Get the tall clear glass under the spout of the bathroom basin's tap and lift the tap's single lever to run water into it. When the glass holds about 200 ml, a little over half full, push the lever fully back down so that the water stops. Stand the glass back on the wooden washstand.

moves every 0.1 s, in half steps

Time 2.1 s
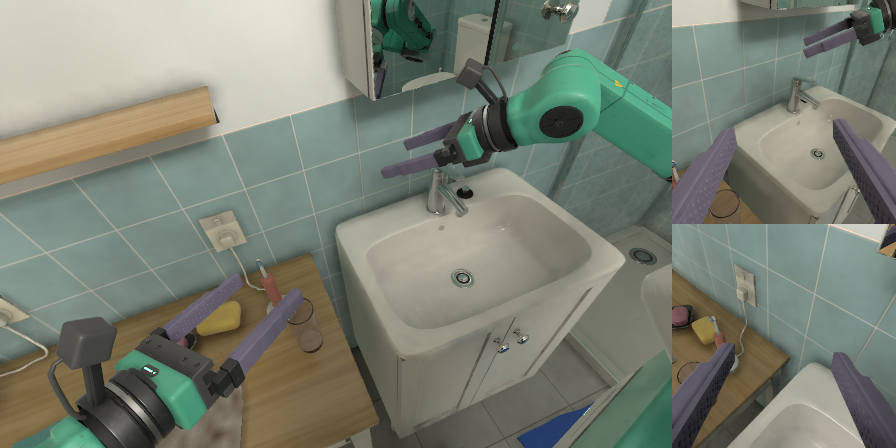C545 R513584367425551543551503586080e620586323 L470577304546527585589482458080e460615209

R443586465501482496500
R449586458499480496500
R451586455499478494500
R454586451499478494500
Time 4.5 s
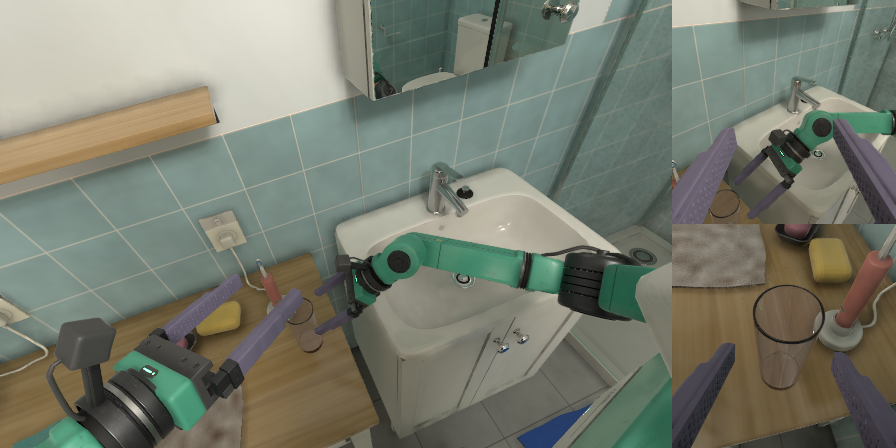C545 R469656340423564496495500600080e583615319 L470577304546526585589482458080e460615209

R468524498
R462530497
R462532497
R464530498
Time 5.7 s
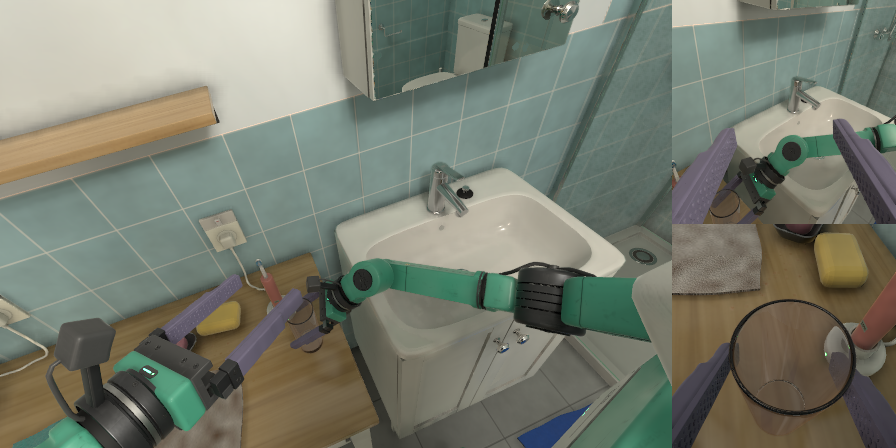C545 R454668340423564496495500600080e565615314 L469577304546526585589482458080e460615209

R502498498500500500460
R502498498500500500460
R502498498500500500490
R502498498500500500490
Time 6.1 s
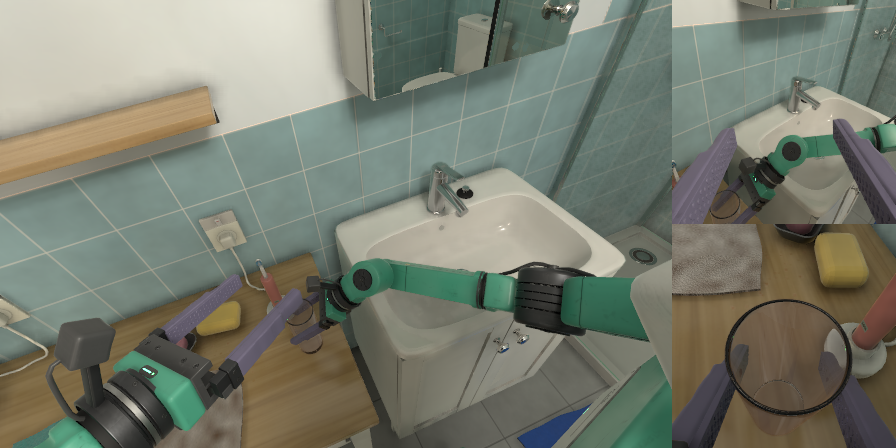C545 R454668340423564496495500600062e565615314 L469577304546526585589482458080e460615209

R502498498500500500490
hold
hold
hold
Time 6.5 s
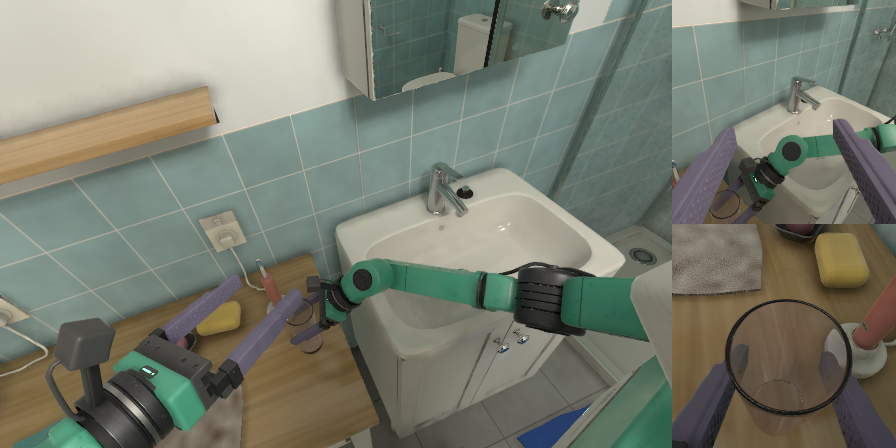C545 R454668340423564496495500600062e565615314 L469577304546526585589482458080e460615209

hold
hold
R504496501
hold
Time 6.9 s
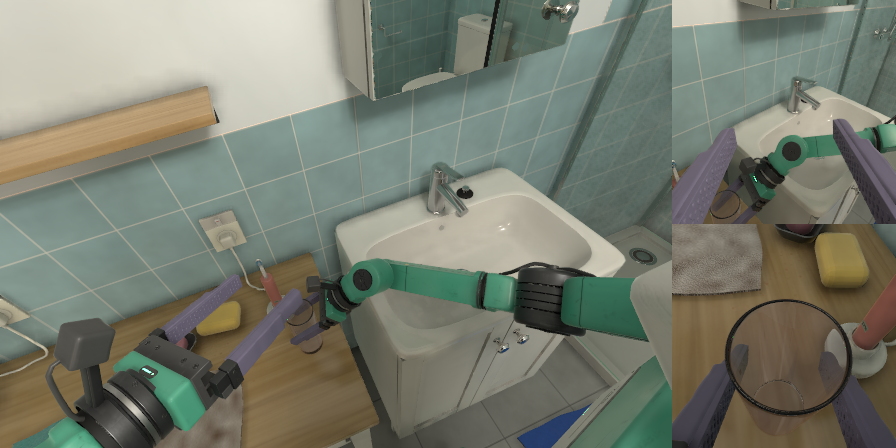C545 R454668340423564496495500600062e565615315 L469577304546526585589482458080e460615209

hold
R504486499500502500500
R504472499500504500500
R500448500502506502500
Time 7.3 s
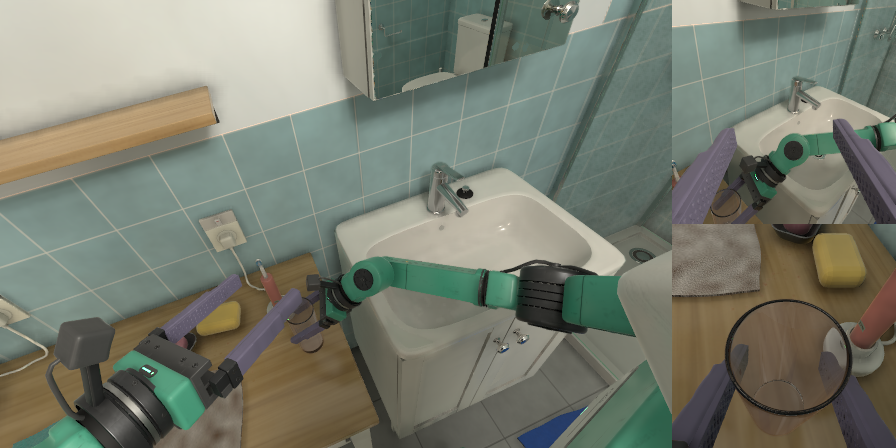C545 R454666340424565497497500600062e566615316 L469577304546526585589482458080e460615209

R504426501502508502500
R513408504500512500500e522486522
R525400509500514500500e529484521
R543406520500516502500e542484524
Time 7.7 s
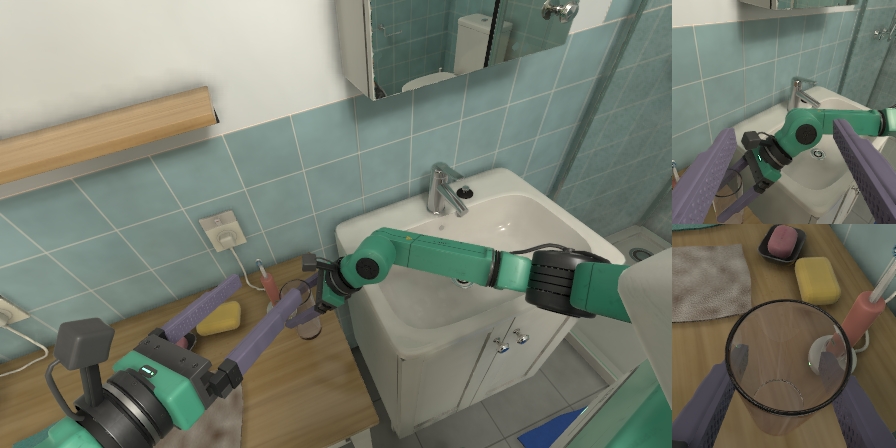C545 R456649341424565504506500600062e572612320 L469577304546526585589482458080e460615209

R564420528500518502500
R583446533500518502500
R595468537500516502500
R601484538500514500500
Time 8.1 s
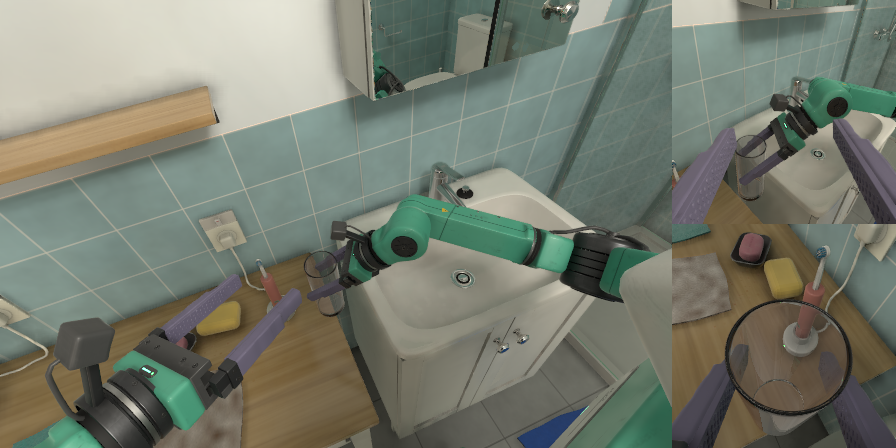C545 R470638347425564513517500598062e588609324 L469577304546526585589482458080e460615209

R601492538500514500500
R601496538502514500500
R603498539502514500500
R603498539500514500500
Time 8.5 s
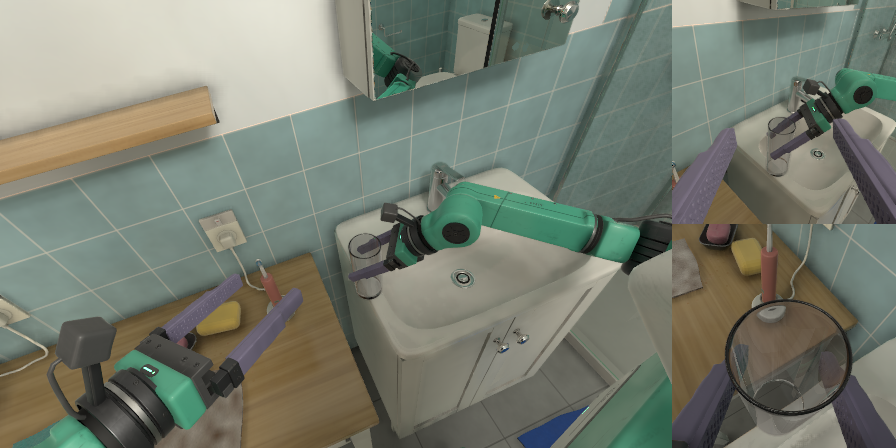C545 R495637357427564522529500596062e608603321 L469577304546526585589482458080e460615209

R601502538500514500500
R600508540500514500500
R600514540500516500500
R597524538502516498500
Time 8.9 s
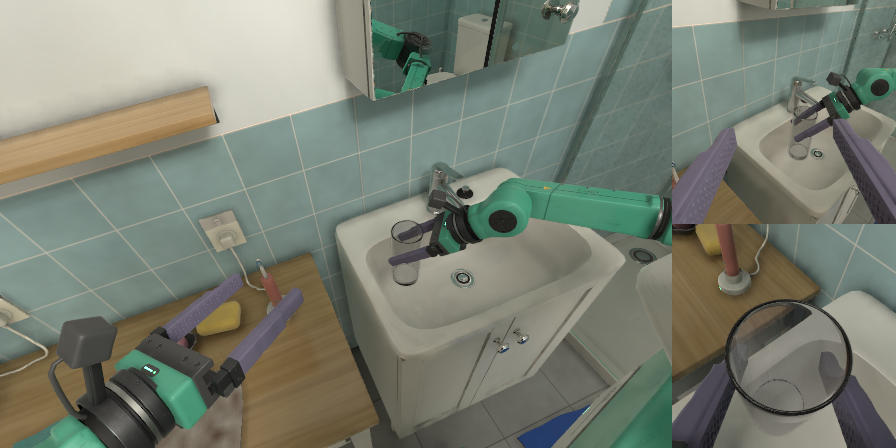C545 R517639366429564530540501592062e624591317 L470577304546527585589482458080e460615209

R593532535502516498500
R590540532500514500500
R586548532500514500500
R584558531500516498500
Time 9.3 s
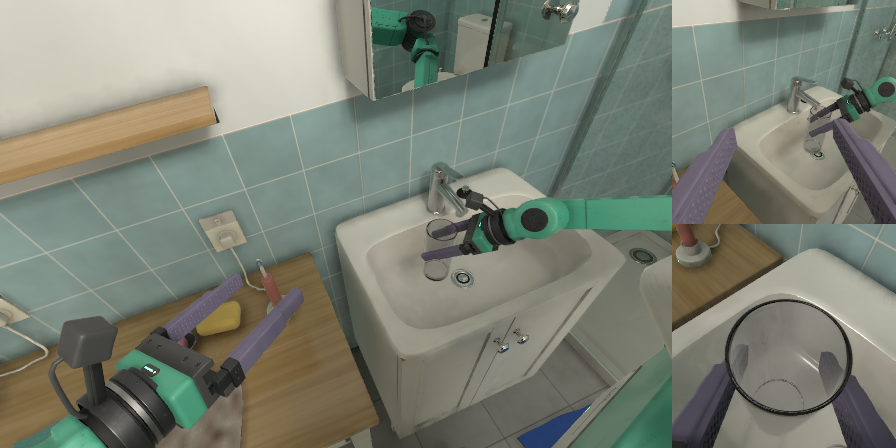C545 R536649374433564538549501587062e631581313 L470577304546527585589482458080e460615209

R580562529500516498500
R577566526500514500500
R573568525500514500500
R564566530500516500500
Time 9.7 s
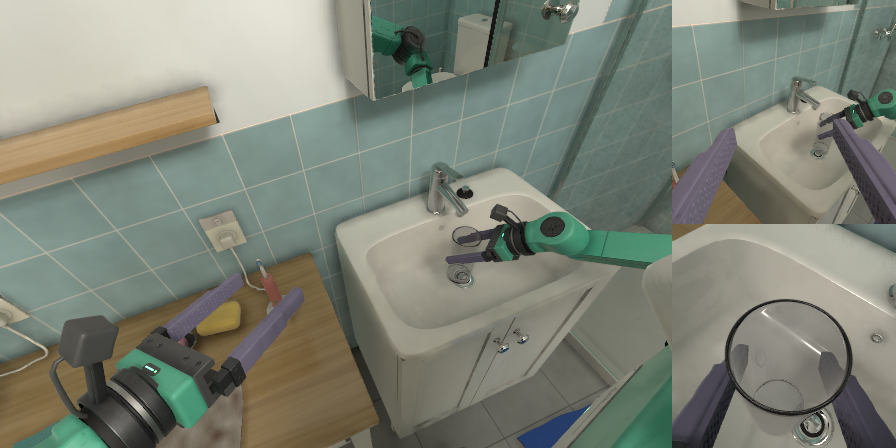C545 R554665381438564545559500581062e631595302 L470577304546527585589482458080e460615209

R553558536500514500500
R529544542500508500500
R507530550502504500500
R490514555
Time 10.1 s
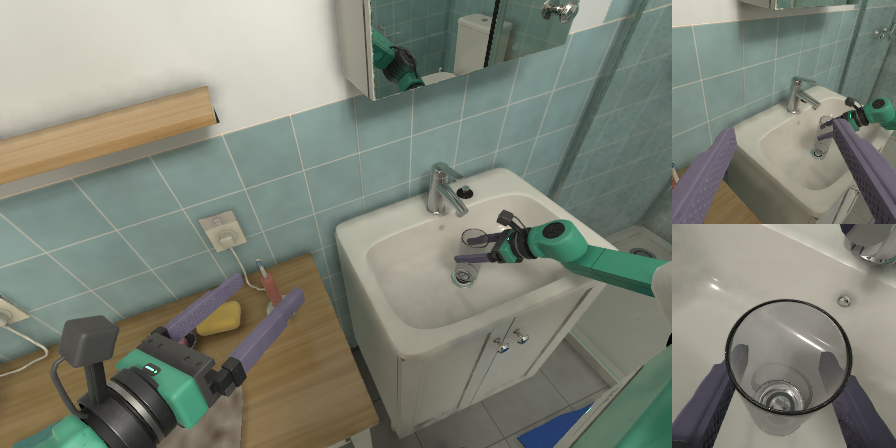C545 R561676391441564550564500577062e623608301 L470577304546527585589482458080e460615209

R483504552
R483498538
R488494522502500500500
R495492507
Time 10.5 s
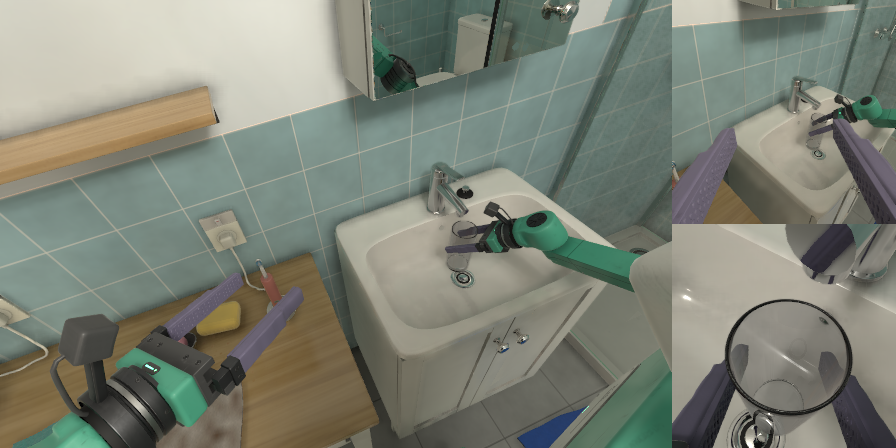C545 R558678401441564550564499576062e615611307 L470577304546527585589482458080e460615209

hold
hold
R498494498
hold
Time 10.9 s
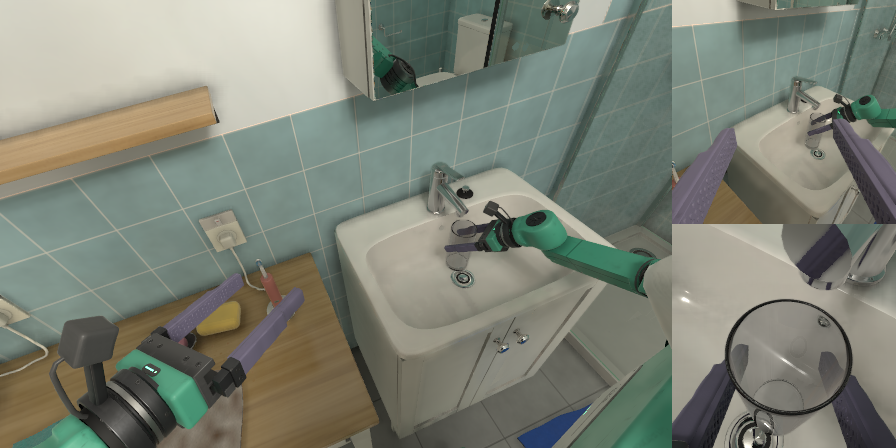C545 R558678401441563550564499576062e614611308 L470577304546527585589482458080e460615209

R498496498
R498502498
R498510498
R496514497
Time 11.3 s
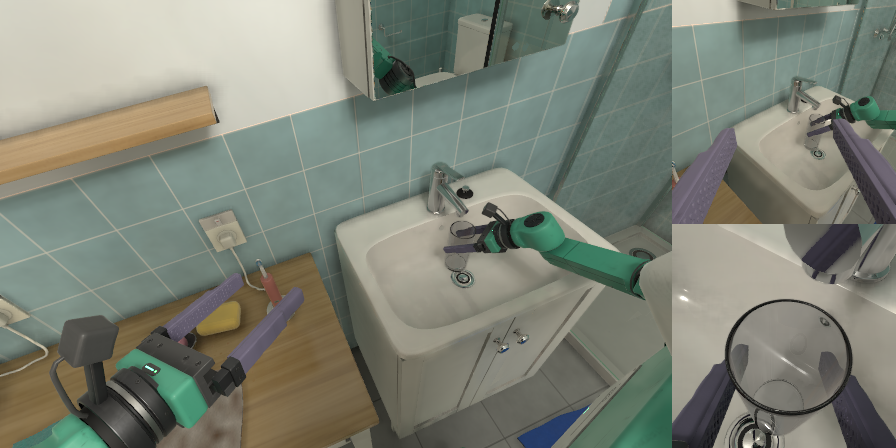C545 R558680401441563550564499577062e613612308 L470577304546527585589482458080e460615209

R496516497
R499512496
R501506496
R501502496
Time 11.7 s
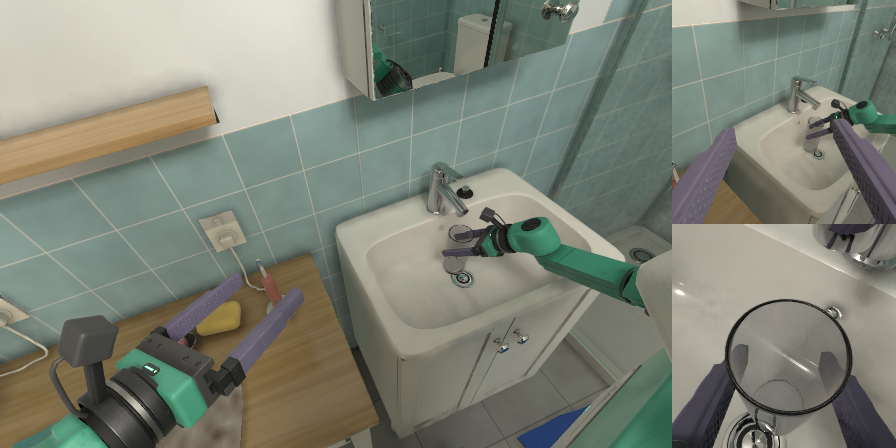C545 R557683401441563550564499576062e610614308 L470577304546527585589482458080e460615209

hold
hold
hold
R500500500500500500518
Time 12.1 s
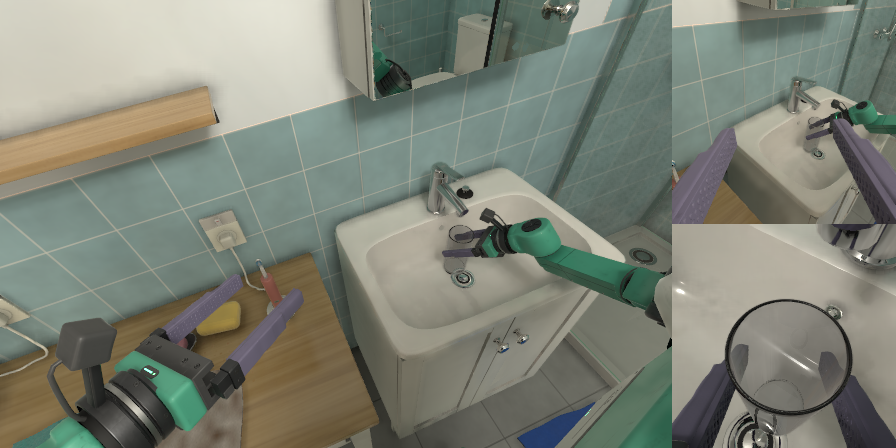C545 R557683401441563550564499576062e610614308 L470577304546526585589482458080e460615209

R500498498
hold
R502496498
R507490493
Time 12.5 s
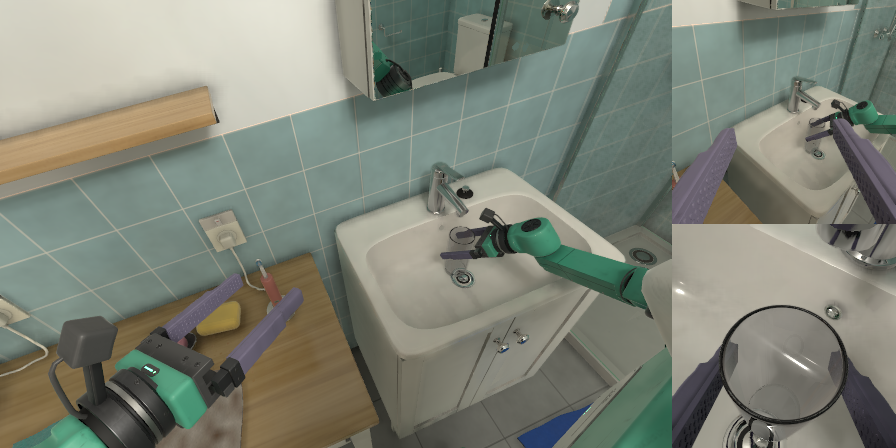C545 R557683401441563550565499576080e610614308 L470577304546527585589482458080e460615209

R515484486
R527470476
R539456466
R548444458
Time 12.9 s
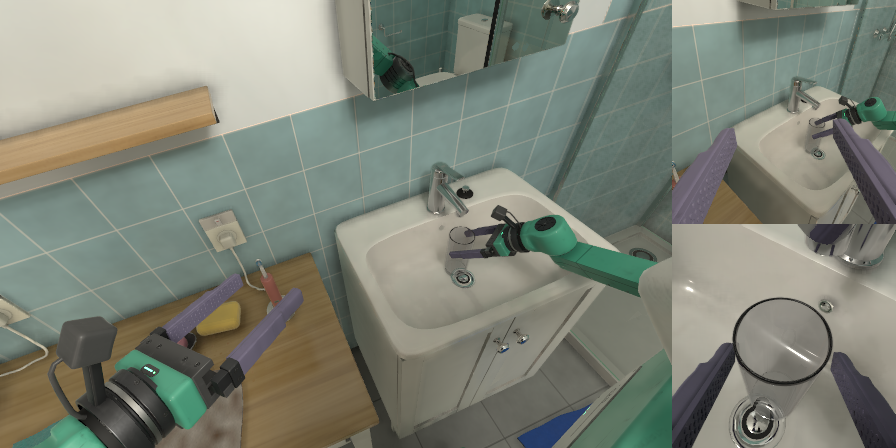C545 R563677396442563551565499576080e620609304 L470577304546527585589482458080e460615209

R550432456498502500500
R538422468494510497500
R524418482489518494500e556386514
R508420491487522492500e535382533
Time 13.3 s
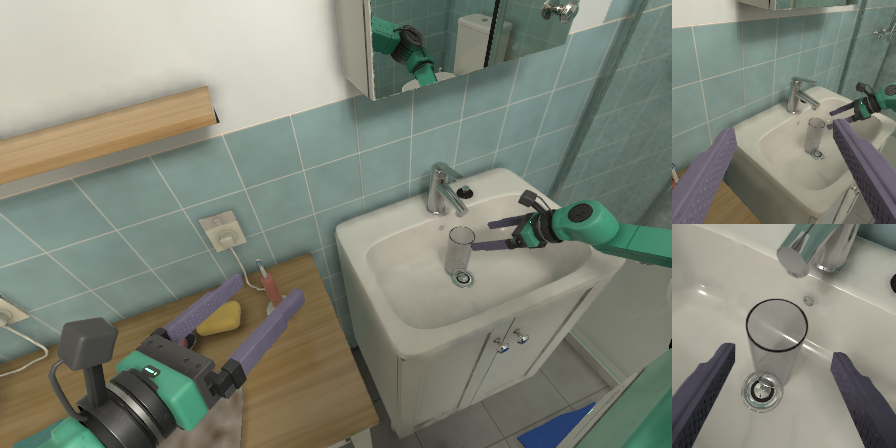C545 R572661390447567552571500571080e635590301 L470576304546526585589483458080e460615209

R493428495487520494500e514406533
R484432497487520494470e505448517
R486430508485524491500e497476516
R490428525484530489500e486482532
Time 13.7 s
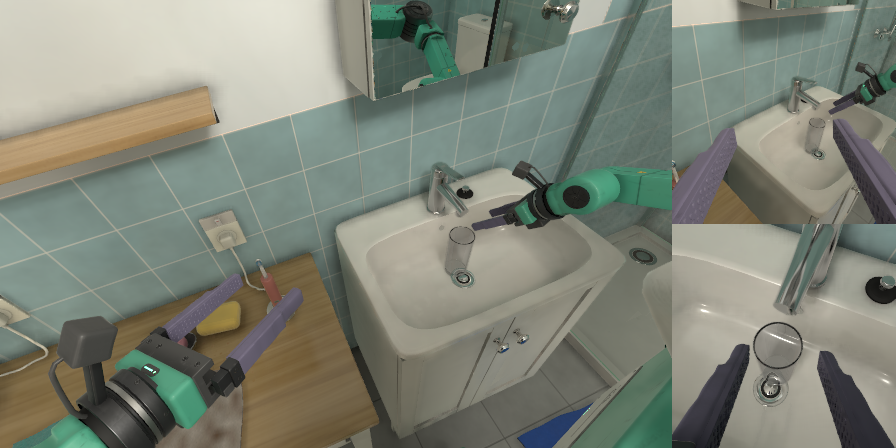C545 R569646390460575552581503559049e636576306 L470577304546527585589482458080e460615209

R477434541484530489500e466460567
R466444555484530487500e441426591
R462462556486528489500e421406590
R466474553489522492500
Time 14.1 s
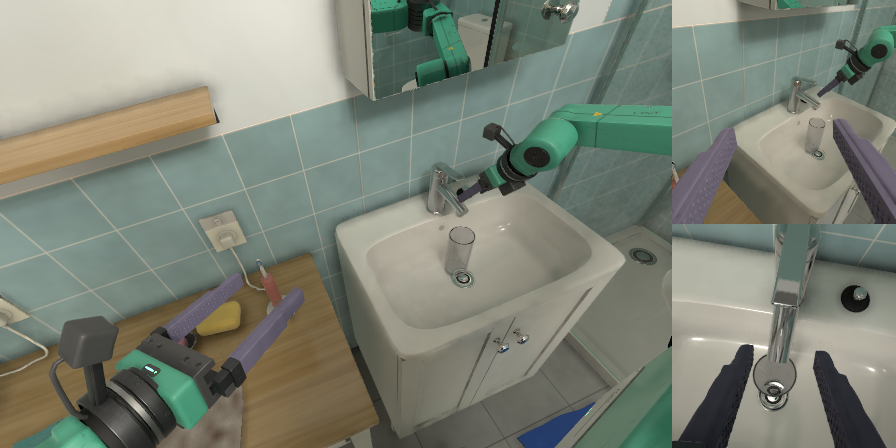C545 R562635400478584549592501539050e624562323 L470577304546527585589482458080e460615209

R477482549495514495500
R479496537498504498500
R486500530e459486523
R494502521e471490515
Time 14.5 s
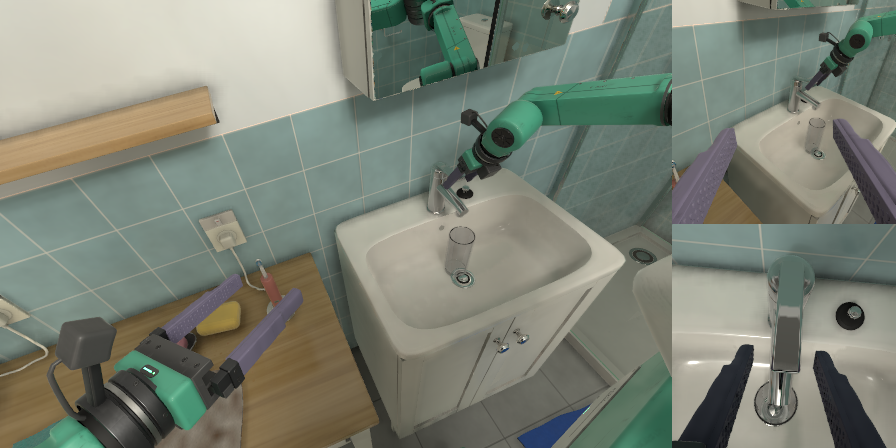C545 R557633410483586548594500533050e612555331 L470577304546527585589482458080e460615209

R498502512
hold
hold
hold
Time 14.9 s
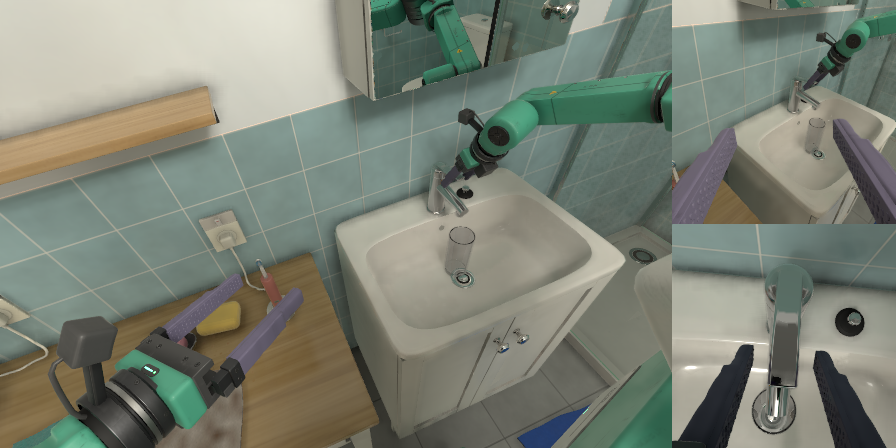C545 R557634412483586548594500534050e610554332 L470577304546527585589482458080e460615209

hold
hold
R499498496
hold
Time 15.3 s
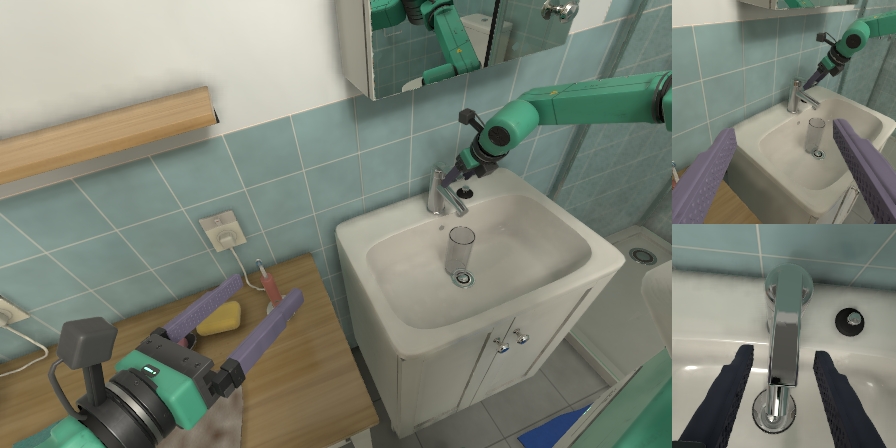C545 R557634411483586548594500534050e610554332 L470577304546527585589482458080e460615209

hold
hold
R500498498500500500460
R500498498500500500460
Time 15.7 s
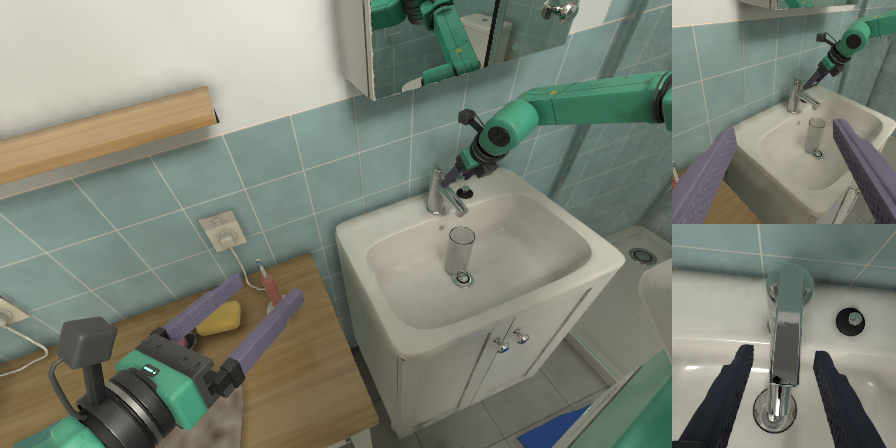C545 R557634411483586548594500534050e610554332 L470577304546527585589482458080e460615209

R501498496500500500460
R501498496500500500468
hold
hold
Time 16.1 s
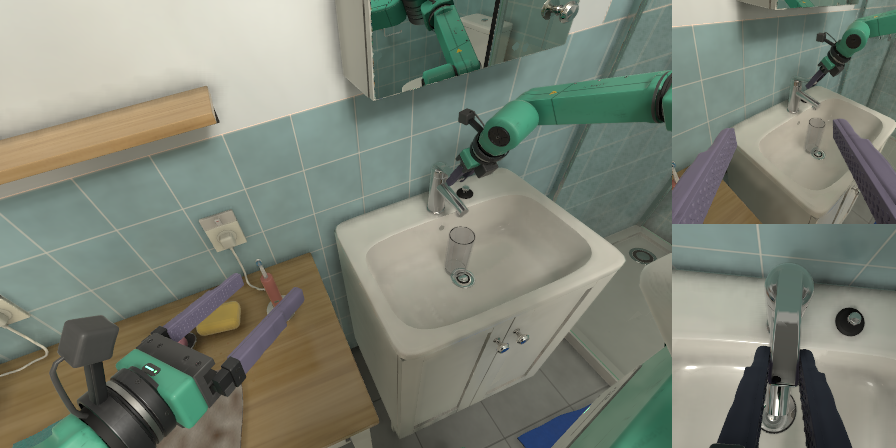C545 R557634411483586548594500534022e610554332 L470577304546527585589482458080e460615209

hold
hold
hold
hold
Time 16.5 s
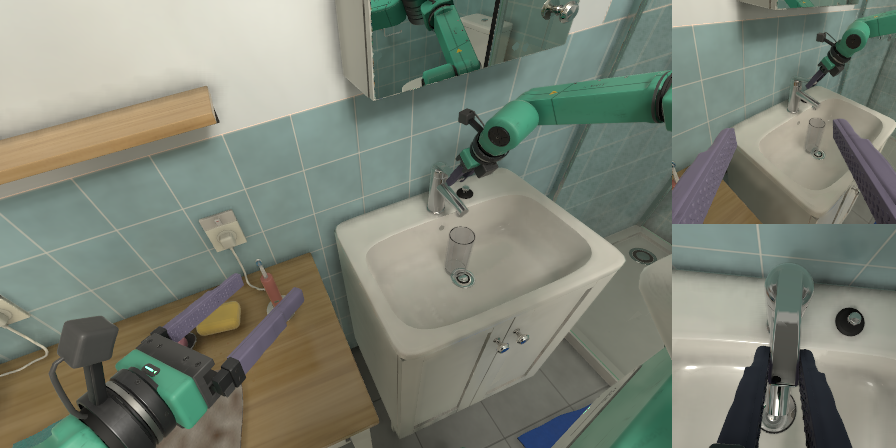C545 R557634411483586548594500534022e610554332 L470577304546527585589482458080e460615209

R498492498498500500500e489492504
R498488500494500499500e482488507
R499482504491500496500e478488508
R497480506491500496500
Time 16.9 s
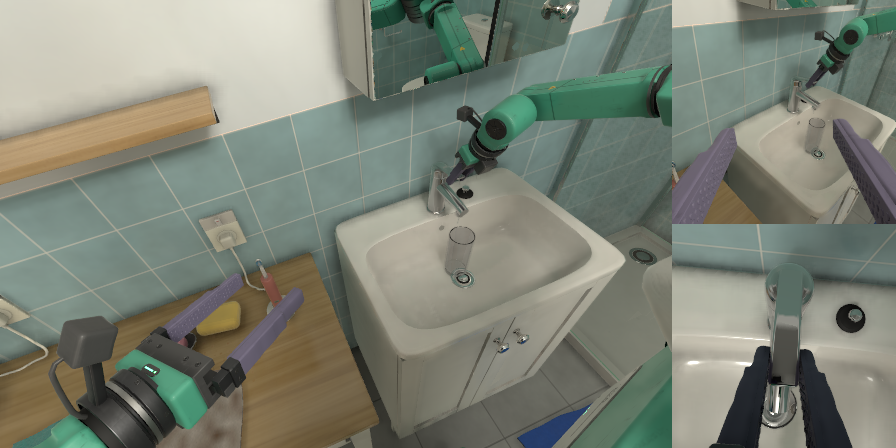C545 R557633412484589543594500534022e608553333 L470577304546527585589482458080e460615209

R497478506494500497500
R497478508496500497500
hold
hold
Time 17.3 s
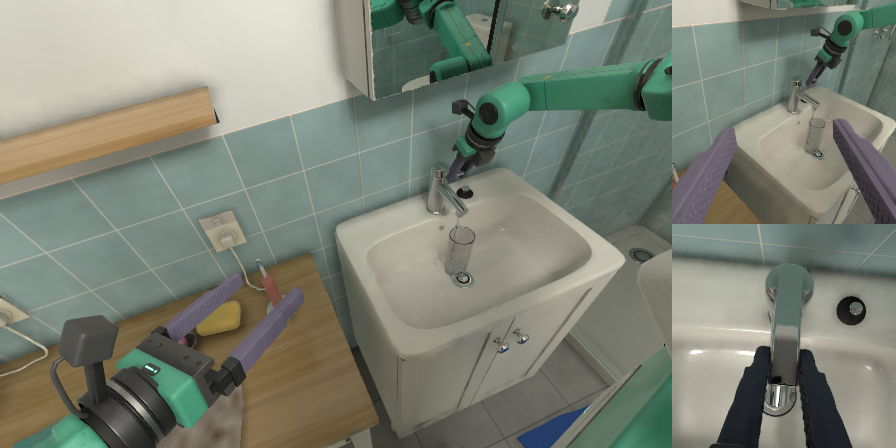C545 R557631412487592536594500534022e604552334 L470577304546527585589482458080e460615209

hold
hold
hold
hold
